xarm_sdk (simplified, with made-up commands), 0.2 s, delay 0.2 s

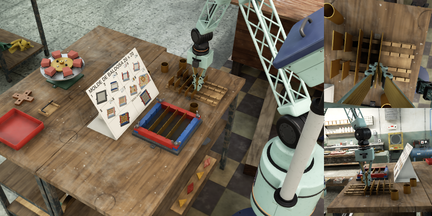R 644 -327 49, 0 0 -100, -100 -1 0, 2. Base. Camera -54 1171 1403, 39 -62 -68, -85 -53 0
arm.set_servo_cartesian([643.6, -327.4, 49.2, 179.9, 0.1, -89.4])
arm.set_gripper_position(10)
base.move(0.0, 0.0, 0.0)

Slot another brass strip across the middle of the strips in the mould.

arm.set_servo_cartesian([643.5, -327.4, 62.6, 180.0, 0.0, -89.4])
arm.set_gripper_position(0)
base.move(0.0, -0.1, 0.0)
